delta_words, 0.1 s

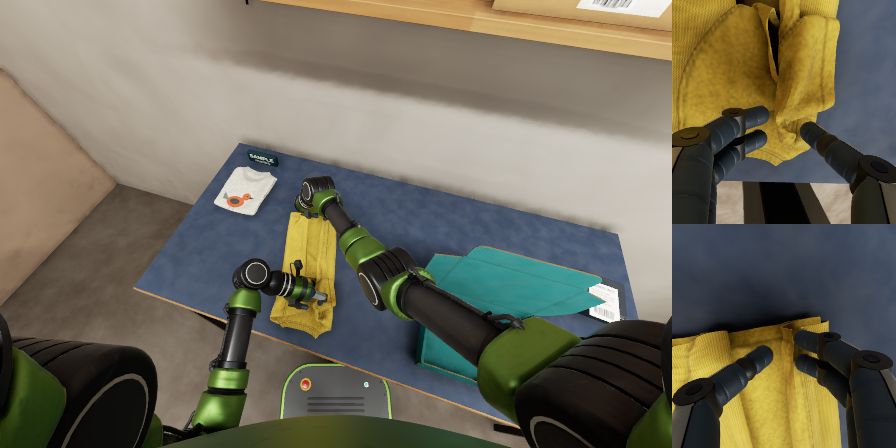R -56 841 561, 27 93 25, 96 -25 -11, 18, tips 0 -18 145, 12 17 147, -12 17 146. L -69 820 238, 28 96 -1, 96 -28 -5, 26, tips 0 22 145, 12 -21 146, -12 -21 146. Base. Head 0 58. Camera 880, 0 85 53, 100 0 0

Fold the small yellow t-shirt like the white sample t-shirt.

R right 6 up 17 away 2 tipnear 3 cw 3 tipleft 5t500500500i500500500m500500500 L right 20 up 12 away 6 cw 1 tipleft 7 open 1t500500500i500500500m500500500 B500500500
